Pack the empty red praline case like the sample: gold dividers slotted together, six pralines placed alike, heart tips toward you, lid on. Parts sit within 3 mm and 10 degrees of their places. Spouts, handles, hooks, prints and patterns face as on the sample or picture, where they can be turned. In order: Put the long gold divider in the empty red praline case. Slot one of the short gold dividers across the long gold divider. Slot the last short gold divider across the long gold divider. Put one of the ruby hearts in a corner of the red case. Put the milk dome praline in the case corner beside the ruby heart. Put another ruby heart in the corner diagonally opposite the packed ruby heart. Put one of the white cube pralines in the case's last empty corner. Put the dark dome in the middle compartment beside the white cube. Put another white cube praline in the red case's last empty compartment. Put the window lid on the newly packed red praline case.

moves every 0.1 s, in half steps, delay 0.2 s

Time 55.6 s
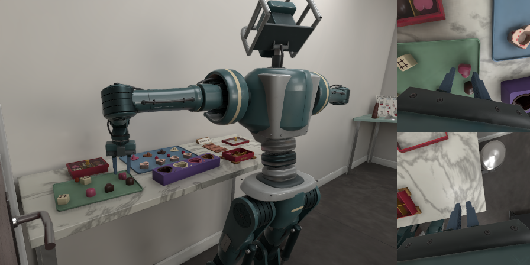C515 R614583593500600500579501561013e677526552 L427603478500600501596500528038e449522410

hold
L500500500500500500497
L500500500500500500496
hold
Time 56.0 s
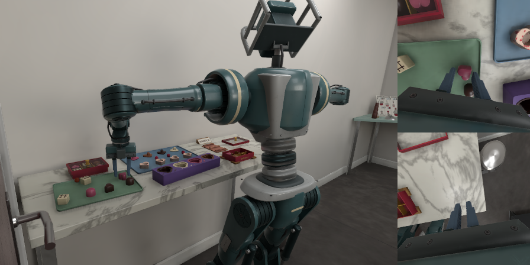C515 R614583593500600500579501561013e677526552 L427605478500600501596500528038e449522410

L500500500500500500497
hold
L500500500500500500497
hold
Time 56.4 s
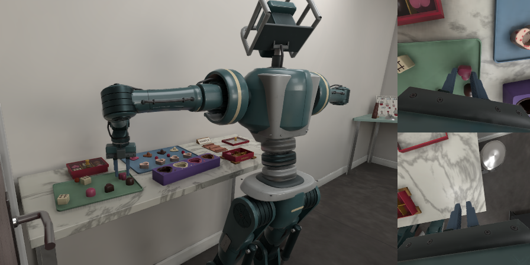C515 R614583593500600500579501561013e677526552 L427605478500600501596500528031e449522410

hold
L500496500
L500480500
L504462502500502500500
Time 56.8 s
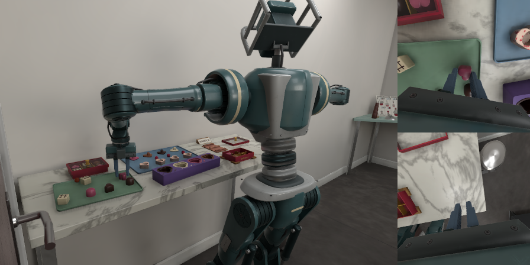C515 R614583593500600500579501561013e677526552 L427605478500600501596500528029e449522410

L524454520500512500500
L548454540500522500500
L569462556500530500500
L581472563500536500500
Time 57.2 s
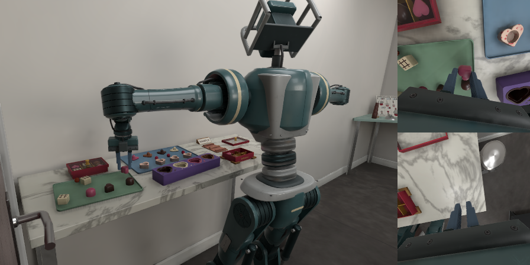C515 R614583593500600500579500561013e677526552 L431597481500600501597500522029e449521409

L586482566500540500500
L588492565499540498500e473504566
L591498566499540498500e474504577
L590498564500538500500e479506584
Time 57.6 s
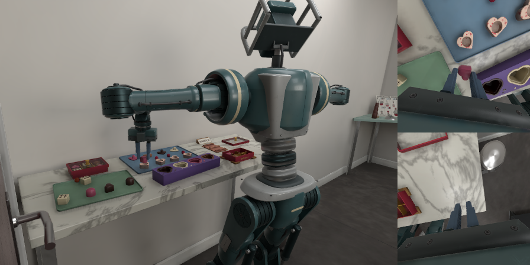C515 R614583593500600500579500561013e677526552 L448591494500600501600500495029e446523417

L592500560500538500500e483508586
L591500558500538500500e488506594
L589500557500538500500e495504599
L592500557500538497500
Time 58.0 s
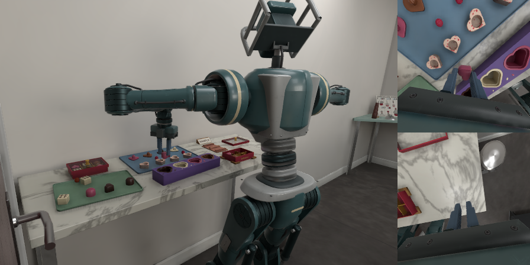C515 R614583593500600500579500561013e677526552 L468591507499600500594501466029e441524435

L595500558500540497500
L595500555502540499500
L594500553500538500500
L594500553500538500500
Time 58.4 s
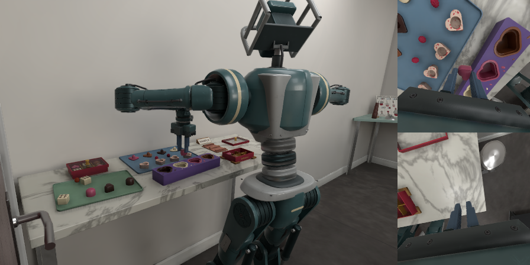C515 R614583593500600500579500561013e677525552 L489591520500600500580500440029e441526458

L598500551502540499500e544502604
L595500548502538499500
L598500548500540500500
L598500548500540500500
